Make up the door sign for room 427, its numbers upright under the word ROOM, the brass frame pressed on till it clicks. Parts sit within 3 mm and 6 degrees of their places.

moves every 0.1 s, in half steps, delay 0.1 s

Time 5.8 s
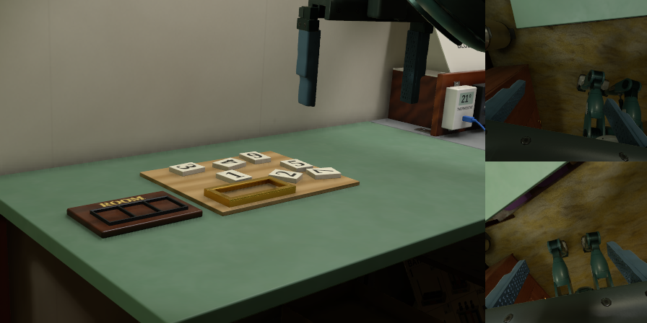C515 R617527482500600500593501537110e692486476 L534530425500600500593500536110e537496353

hold
B503501497
B512505489
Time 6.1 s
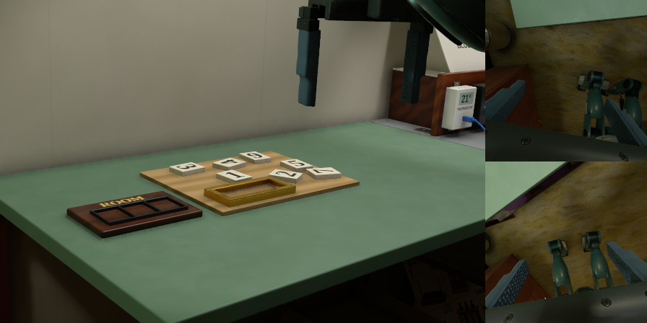C515 R618527482500600500593501537110e692486476 L534529426500600500593500536110e537496353

B524509479
B536513469
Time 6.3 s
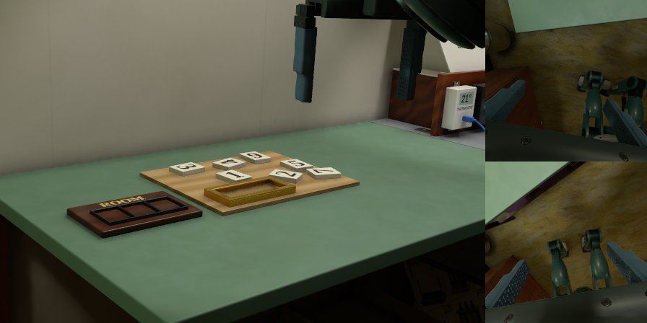C515 R618527483499600500593501536110e691486477 L533529428499600500594500535110e535496356

B546516461
B553518455
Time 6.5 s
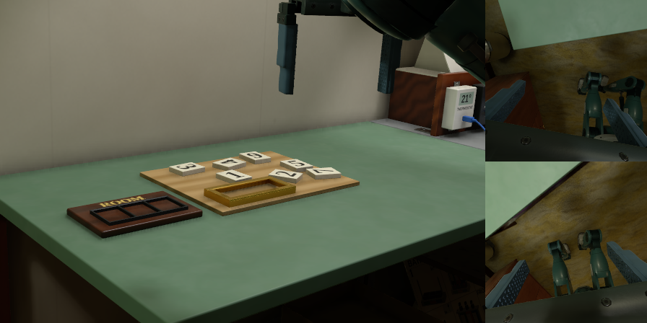C515 R616527494499600500595501530110e690486481 L529529444500600500596500529110e529496368

B557520450
B559520448
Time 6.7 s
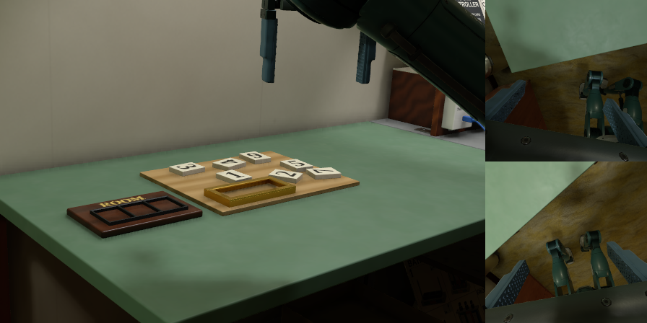C515 R616527506499600500597501523110e689486488 L525530463500600500598500522110e520496386

B560520448
B557519451
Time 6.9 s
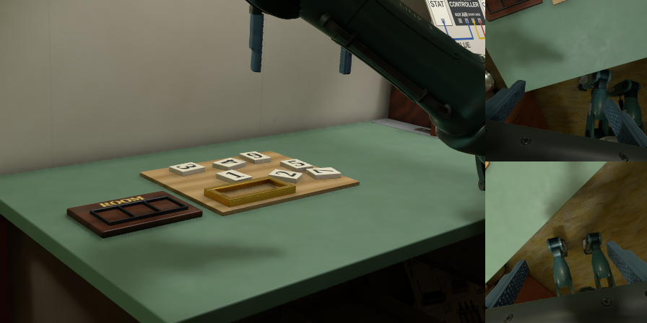C515 R617527520499600500599501515110e688486495 L522530484500600500599500514110e511495407

B551518455
B543515462
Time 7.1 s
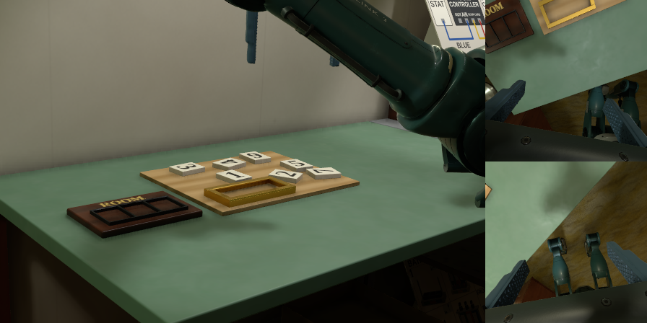C515 R618527530499600500600501510110e687486503 L522530499500600500600500508110e505495428

B534512470
B523508480
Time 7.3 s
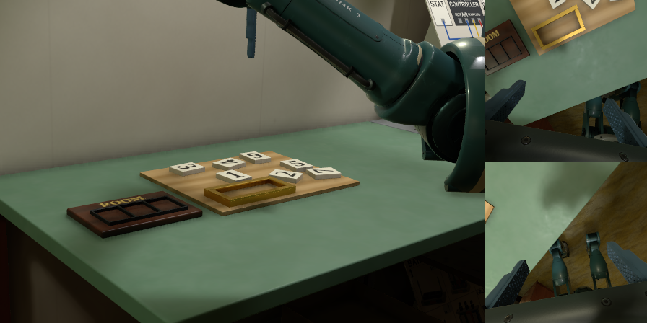C515 R620527542499600500600501503110e687486509 L522530518500600500600500501110e501495445

B511504491
hold
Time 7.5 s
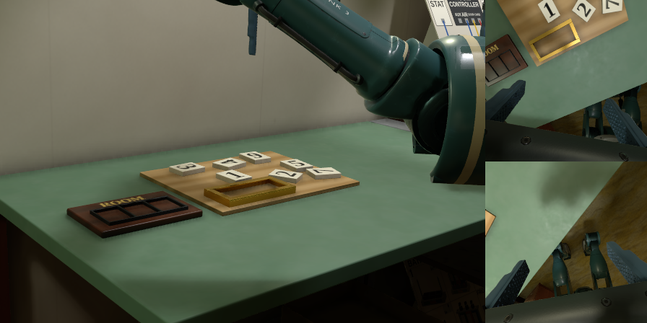C515 R621527546499600500600501500110e688486512 L523530525500600500600500499110e499495455

hold
hold
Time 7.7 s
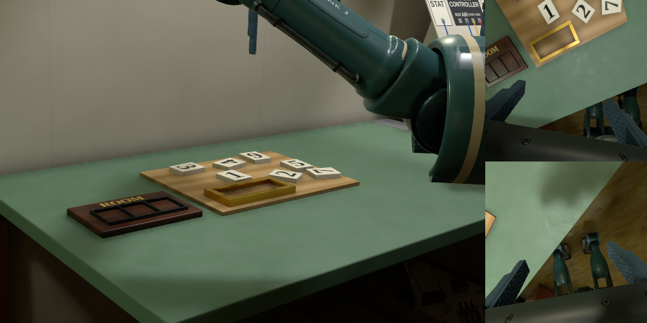C515 R621527546499600500600501500110e688486513 L523529525500600500600500499110e499495457

hold
hold
hold
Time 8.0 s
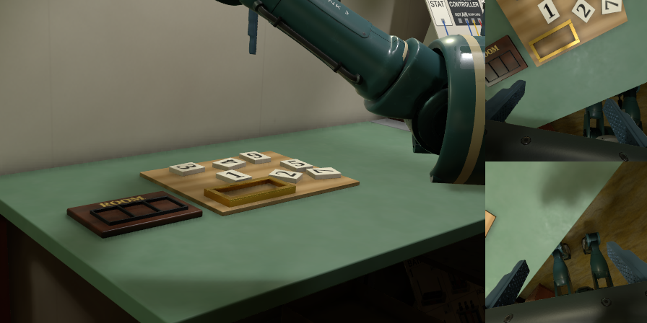C515 R621527546499600500600501500110e688486513 L523530524500600500600500499110e499496456

L494512514500494500460
L488526529500488500460
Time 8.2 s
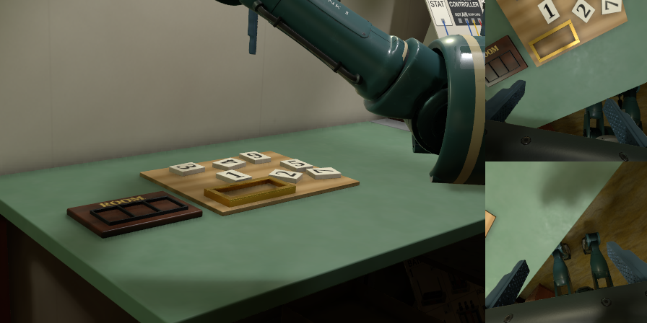C515 R621527546499600500600501500110e688486513 L522530525500600500600500499110e499496456

L483540545500478500460
L477548557500472500466
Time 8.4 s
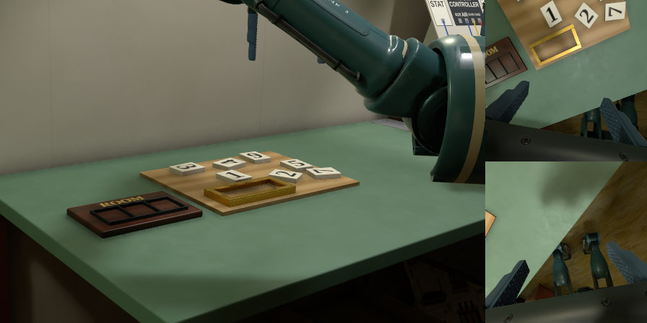C515 R621527546499600500600501500110e688486513 L521533529500600500600500505096e499495458

L473556566500468500500
L471560571500466500500
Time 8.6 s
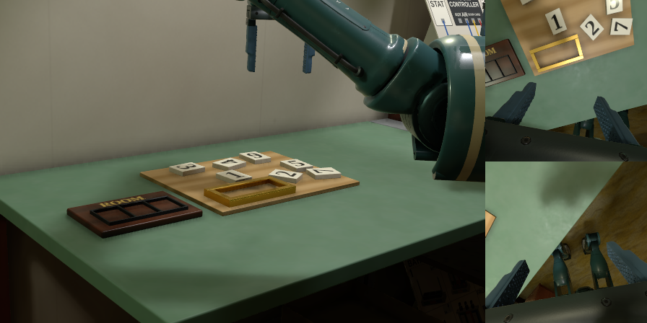C515 R621527546499600500600501500110e688486513 L518539536500600500599500516078e500494462

L470562574500466500500
L470562574503468501500
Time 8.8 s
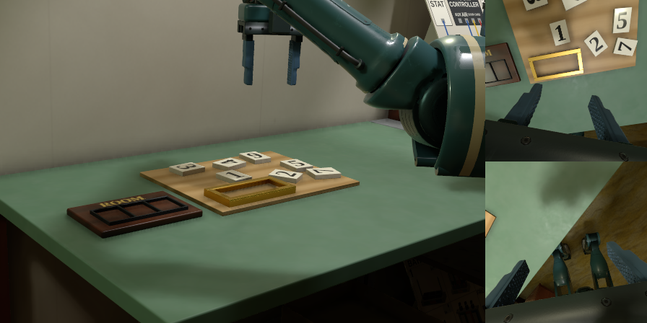C515 R621527546500600500600500500110e688486513 L515546543500600499596500529066e501494468

L470562574503466501500
L470562574500466500500
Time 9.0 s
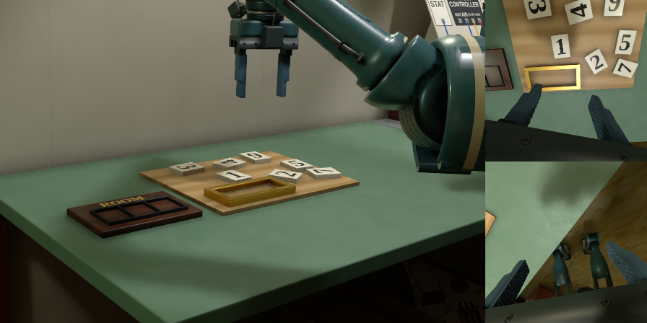C515 R621527546500600500600500500110e688486513 L512552552500600500591500541066e503494475

L469562575500466500500
L469564575503466501500
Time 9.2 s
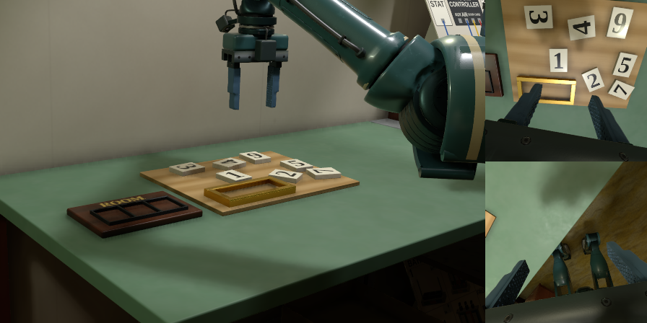C515 R621527546499600500600501500110e688486513 L509559560500600499585500552066e505495483

L469564572503466501500
L472564568501468502500
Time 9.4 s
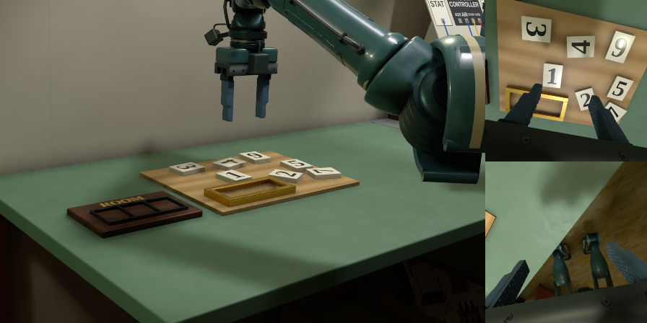C515 R621527546500600500600500500110e688486513 L505566568500600499578500562066e508498492

L476564559501470502500
L482560548503474501500
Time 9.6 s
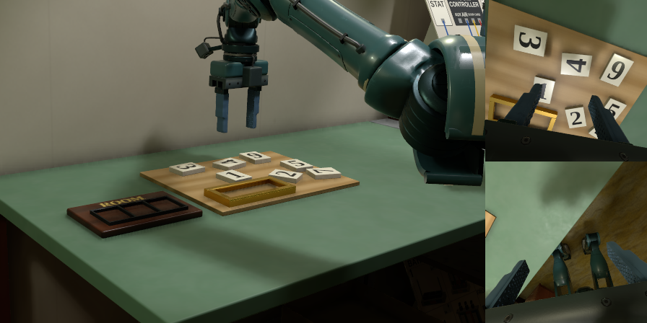C515 R621527546500600500600500500110e688486513 L502573575500600499570501571066e511502500

L489550526502482499500
L496536509502490499500
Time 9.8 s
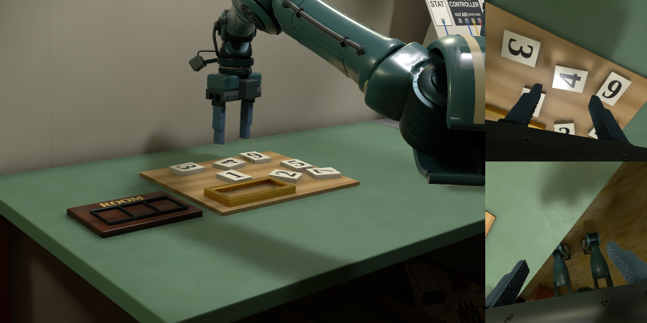C515 R621527546499600500600501500110e688486513 L501578578500600499565501576066e513508506

L501520502
hold
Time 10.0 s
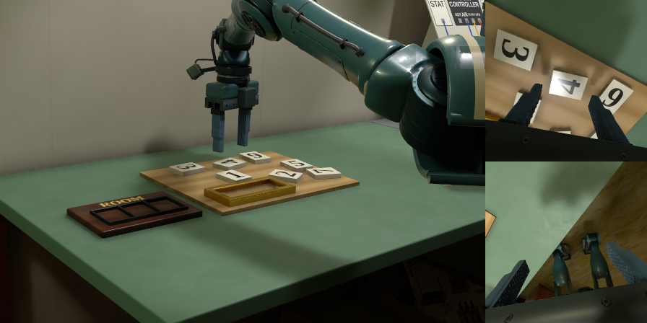C515 R621527546499600500600501500110e688486513 L501583580500600500561500579066e514510508

hold
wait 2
L496512502
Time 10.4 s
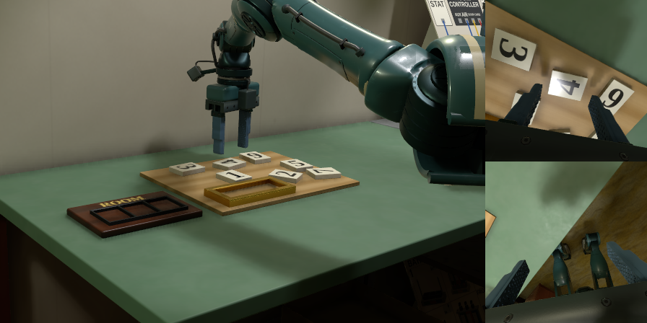C515 R621527546499600500600501500110e688486513 L501583580500600500561500579066e514510508

L496524505500502500500
L497526504
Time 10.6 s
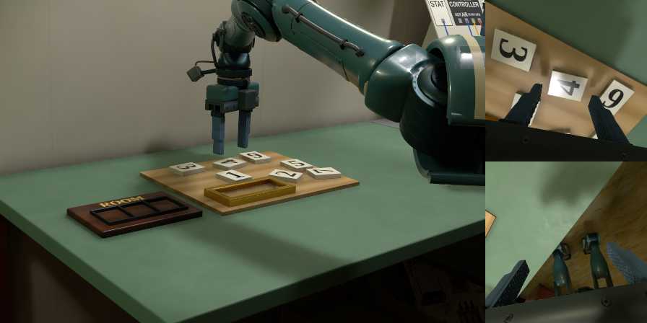C515 R621527546499600500600501500110e688486513 L501584580500600500561500579066e514511508

L499520503
L501518502
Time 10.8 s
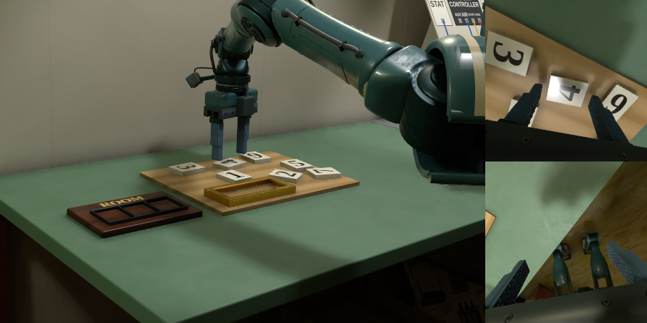C515 R621527546499600500600501500110e688486513 L500587580500600500562500578066e514513509

L501516502
hold
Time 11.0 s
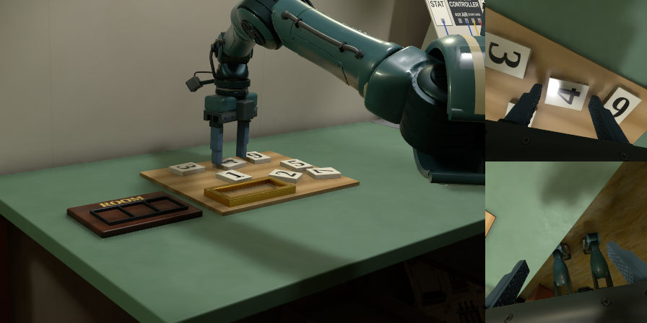C515 R621527546499600500600501500110e688486513 L500589581500600500562500578066e514514509

L500502500
L500500500500500500478
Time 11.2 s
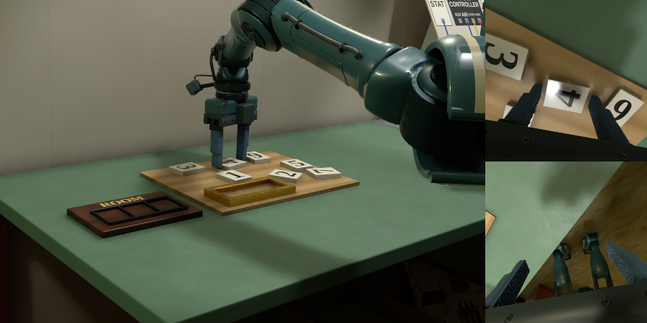C515 R621527546499600500600501500110e688486513 L500591581500600500562500578066e514514510

hold
hold
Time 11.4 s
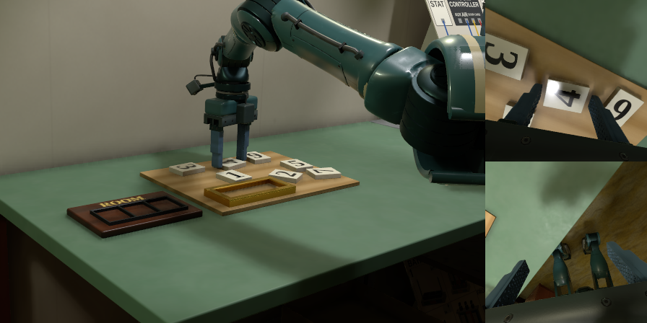C515 R621527546499600500600501500110e688486513 L500590581500600500562500578063e514514510

hold
hold
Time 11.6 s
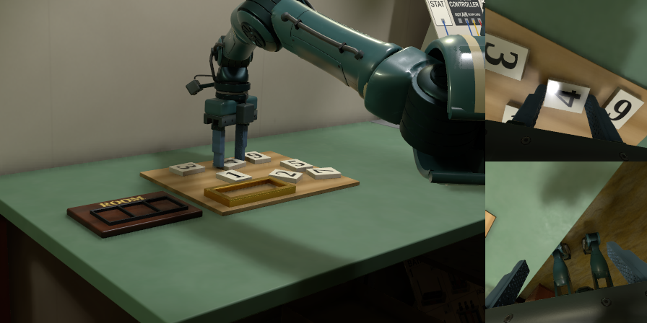C515 R621527546499600500600501500110e688486513 L500591581500600500562500578055e514514510

hold
L500478500
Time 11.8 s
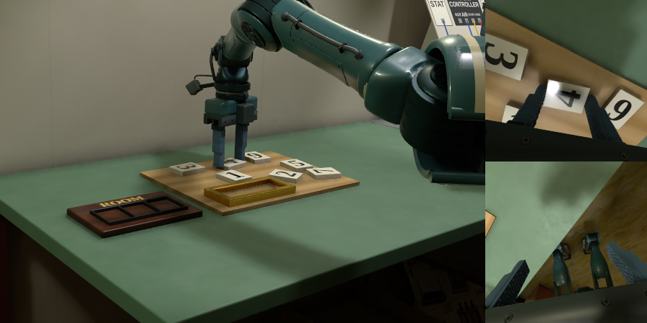C515 R621527546499600500600501500110e688486513 L500591581500600500562500578055e514514510

L497458495500504500500
L485450472500514500500
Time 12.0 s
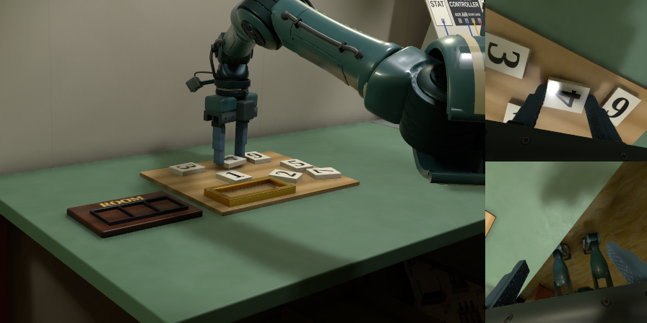C515 R621527546499600500600501500110e688486513 L500587581500600500562500578055e514513509

L472456445500526500500
L460470422500544500500e451470422
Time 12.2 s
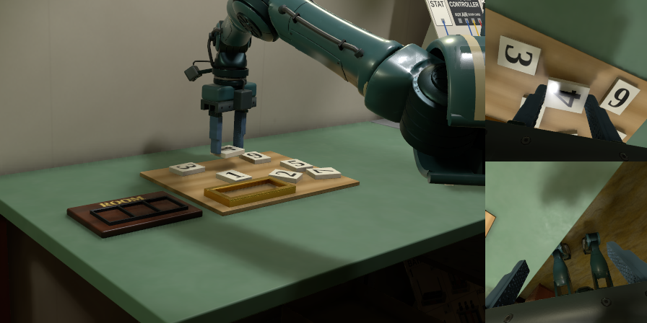C515 R621527546499600500600501500110e688486513 L498582577500600500568500574055e512510506

L453486409500556500500e444484409
L452496406499562498500
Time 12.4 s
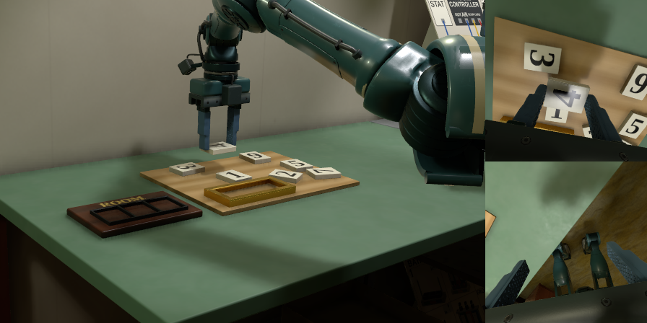C515 R621527546499600500600501500110e688486513 L494580570500600501577500564055e506507497

L451500404497564499500
L451500404498562501500
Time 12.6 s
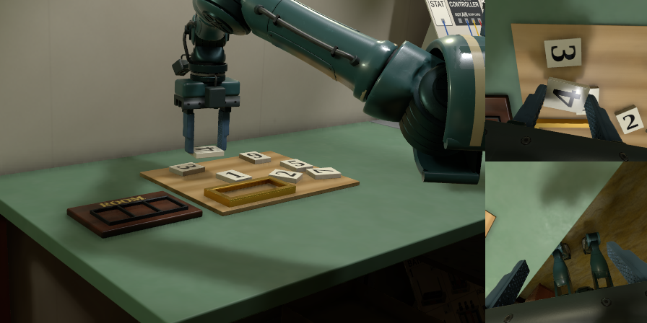C515 R621527546499600500600501500110e688486513 L487579557500600501592499539055e500507486

L454500407498562501500
L465502428497548499500
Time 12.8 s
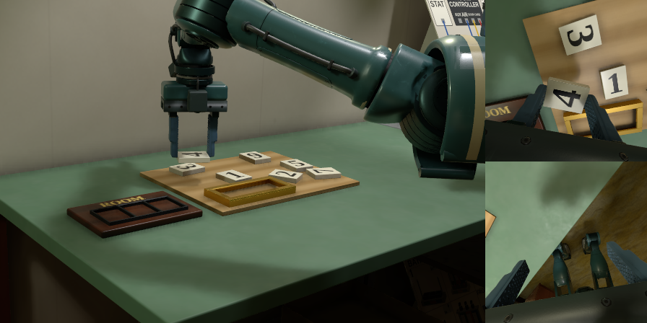C515 R621527546499600500600501500110e688486513 L483579549500600501597500523055e494511475

L474502450497534499500e479556450
L477500460498528501500e485550458
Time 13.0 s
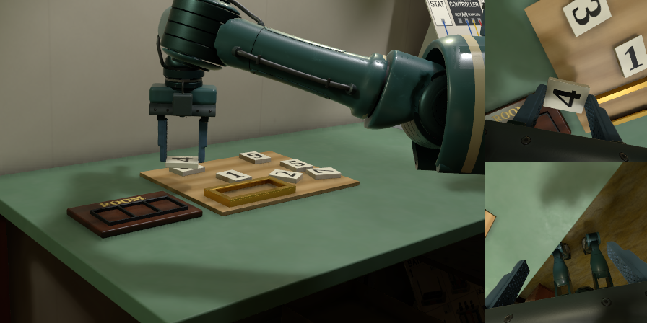C515 R621527546499600500600501500110e688486513 L478579539500600500600500500055e490517466

L480500461498528501500e494516467
L477500456498532501500e504472464
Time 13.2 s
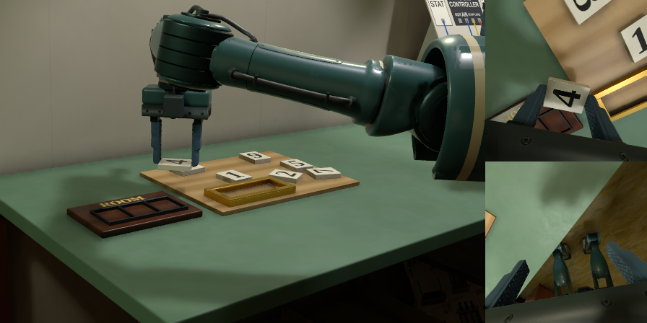C515 R621527546499600500600501500110e688486513 L476579535500600500599500490055e488523462

L469498440500540500500e512442453
L460498426500546500500e516440444
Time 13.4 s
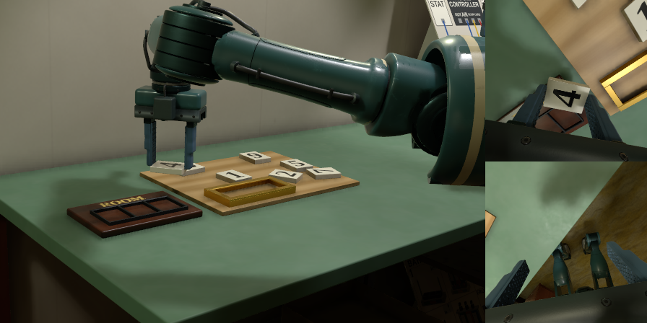C515 R621527546499600500600501500110e688486513 L473579530500600500597500477055e489521458

L453500414500554500500e517452442
L452504407500560500500
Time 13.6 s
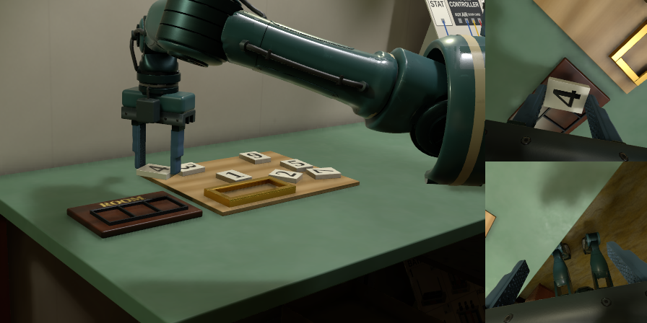C515 R621527546499600500600501500110e688486513 L469579521500600501591500459055e490514452

L453506409497558499500
L459508420497550499500
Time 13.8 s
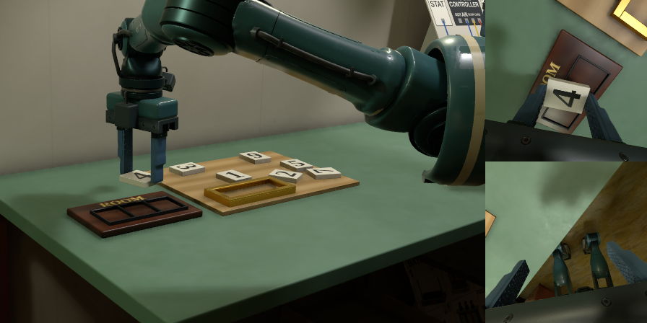C515 R621527546499600500600501500110e688486513 L464579513500600501583501444055e492510445

L469516444498536501500
L484522470500522500500
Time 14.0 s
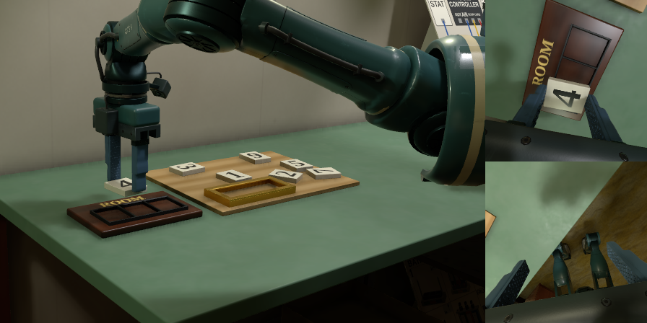C515 R621527546499600500600501500110e688486513 L459580502500600500568500427055e494508440

L494518488500512500500
hold
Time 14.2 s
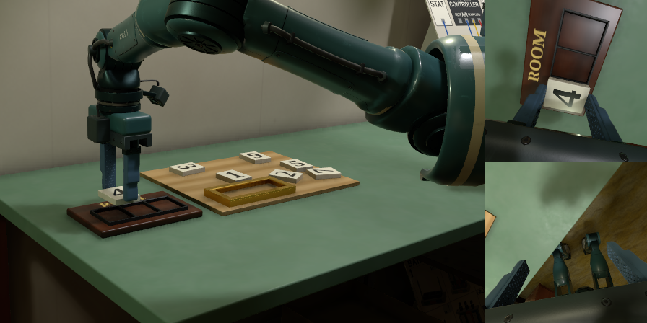C515 R621527546499600500600501500110e688486513 L458583500500600500564500423055e494508438

hold
hold
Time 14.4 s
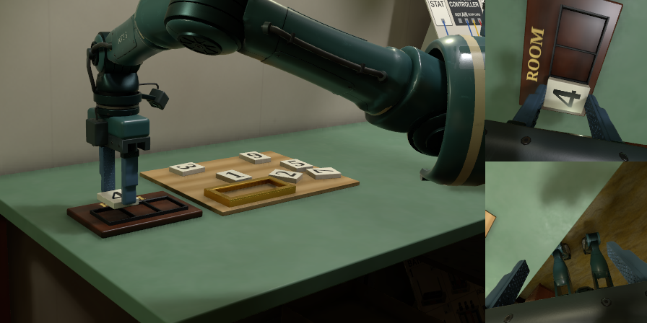C515 R621527546499600500600501500110e688486513 L458583500500600500563500422055e494509438

L496508497
L493516495498498501500
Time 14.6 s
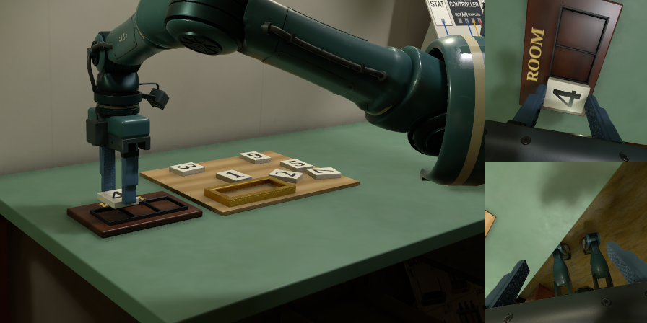C515 R621527546499600500600501500110e688486513 L458583500500600500563500422055e494509438

L493518495
L495514496
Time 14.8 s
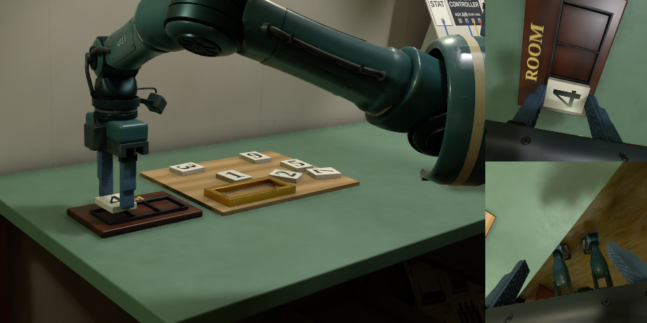C515 R621527546499600500600501500110e688486513 L457585499500600500563500422055e494509438

L499510498
L500510500
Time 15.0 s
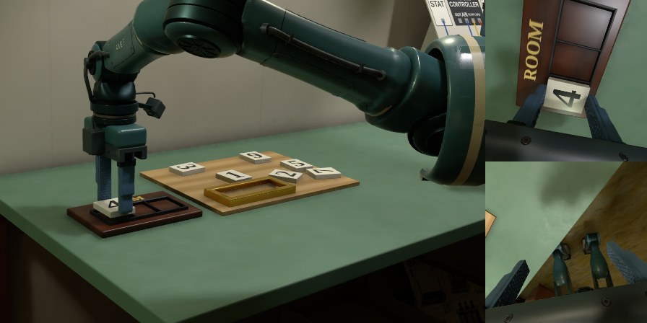C515 R621527546499600500600501500110e688486513 L456587499500600499563500423055e494510439

L500512500
L500510500
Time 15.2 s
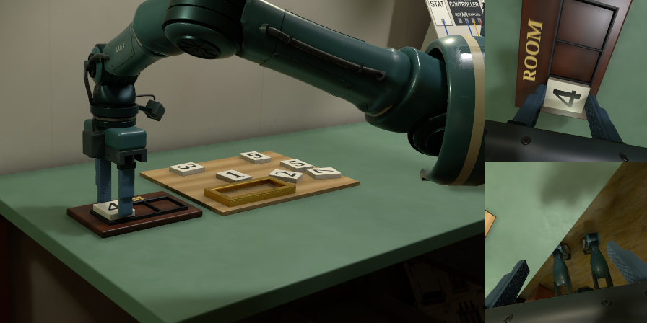C515 R621527546499600500600501500110e688486513 L456588499500600500563500423055e494510439

L500510500
hold
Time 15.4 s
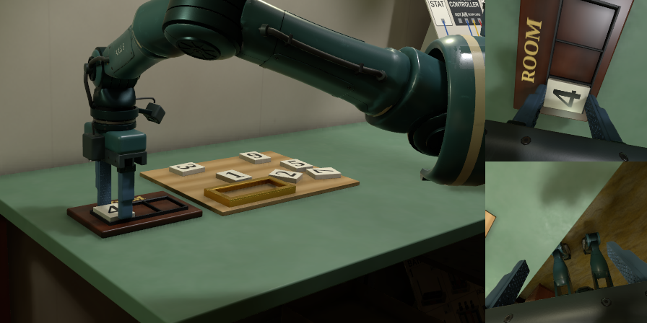C515 R621527546499600500600501500110e688486513 L456589499500600499563500423055e493510439

hold
hold
L501502502500500500511
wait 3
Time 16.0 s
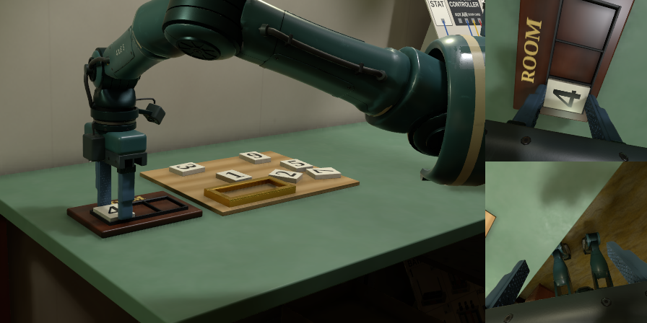C515 R621527546499600500600501500110e688486513 L456589499499600500563500423055e493510439

hold
hold
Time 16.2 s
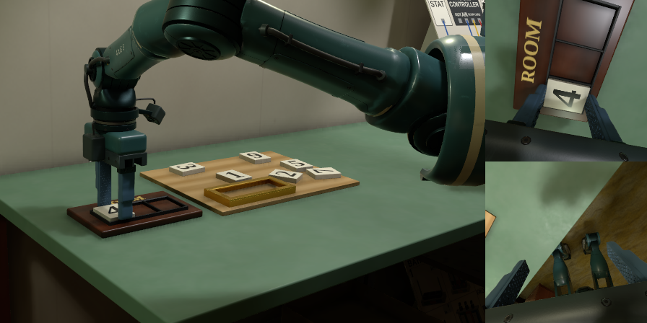C515 R621527546499600500600501500110e688486513 L456589499499600500563500423055e493510439

hold
L499500498
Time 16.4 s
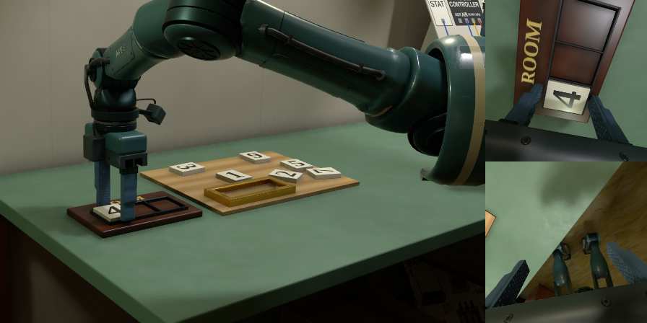C515 R621527546499600500600501500110e688486513 L456589499500600500563500423066e493510439

hold
hold
hold
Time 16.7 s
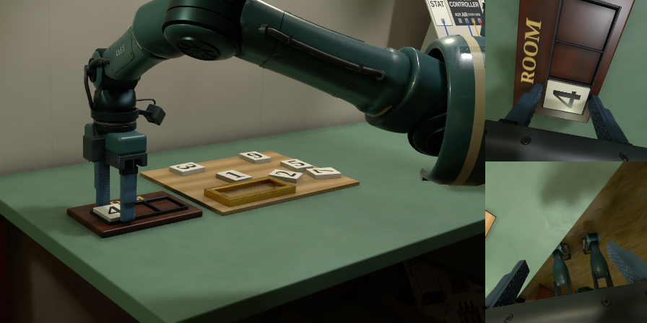C515 R621527546499600500600501500110e688486513 L456589499500600500563500423066e493510439

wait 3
L499498498
hold
L500500500
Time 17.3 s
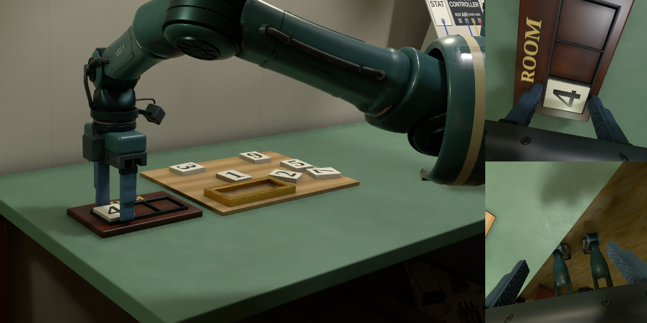C515 R621527546499600500600501500110e688486513 L456589498500600500563500423066e493510439

hold
L500498500
L500480500
L504462503
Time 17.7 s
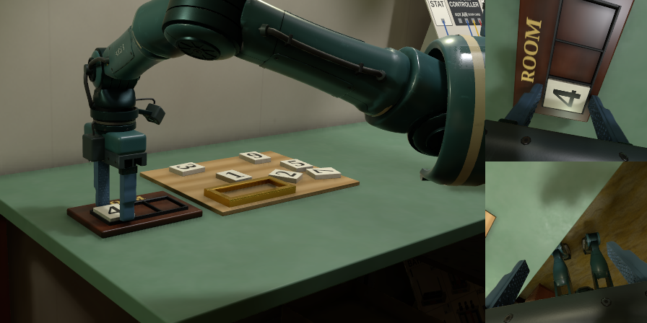C515 R621527546499600500600501500110e688486513 L456589498500600500563500423066e494510439

L523458522500496500500
L546464542500494500500
